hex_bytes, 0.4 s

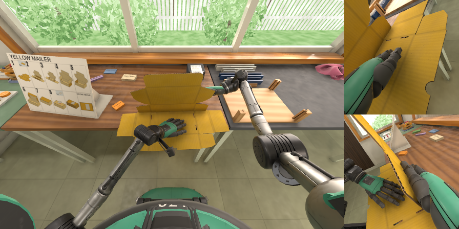R 134 411 365, -46 55 -69, -83 0 55, 30, tips 58 103 73, 27 143 97, 4 154 102, -18 142 102, -40 123 85. L -2 541 269, 5 100 6, -66 8 -75, 31, tips 55 -104 74, 27 -144 97, 3 -156 99, -18 -145 98, -40 -123 85. Base. Head 0 45. Camera 1300, 0 79 62, 100 0 0

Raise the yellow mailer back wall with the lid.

6306E5AC98CF4A456CAE47DC805802800800800800800800800800800800800800800800800800800800D6B8008008008017EB7E880480D81180480D801800800800800800800800800
